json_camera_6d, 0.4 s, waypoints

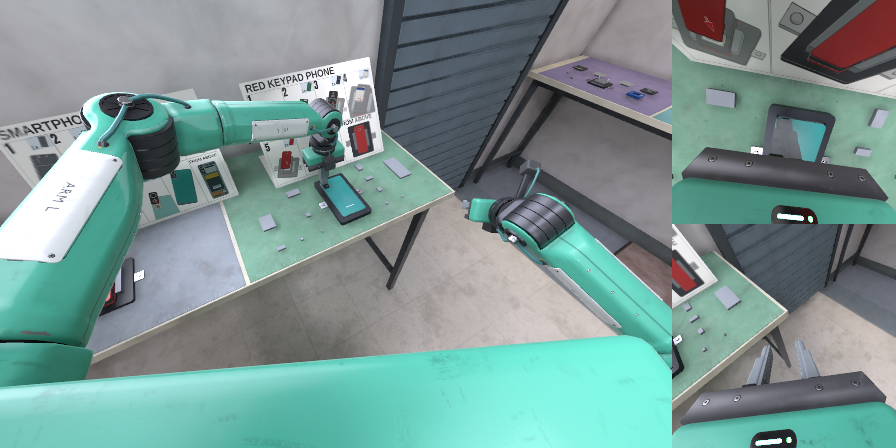R 351 -46 605, 9 -20 98, 99 8 -7, 34. L -39 -139 756, -4 56 83, 88 -37 29, 0. Base. Camera 1388, 0 -61 -79
{"right": {"position": [0.351, -0.046, 0.605], "rotation": [0.064, -0.976, -0.207, 0.994, 0.081, -0.073], "gripper": 0.034}, "left": {"position": [-0.039, -0.139, 0.756], "rotation": [-0.471, -0.742, 0.477, 0.881, -0.371, 0.293], "gripper": 0.000}, "base": [0.000, 0.000, 0.000]}

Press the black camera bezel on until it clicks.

{"right": {"position": [0.351, -0.046, 0.605], "rotation": [0.059, -0.978, -0.202, 0.994, 0.075, -0.073], "gripper": 0.034}, "left": {"position": [-0.039, -0.134, 0.763], "rotation": [-0.471, -0.744, 0.473, 0.881, -0.375, 0.288], "gripper": 0.000}, "base": [-0.001, 0.000, 0.000]}
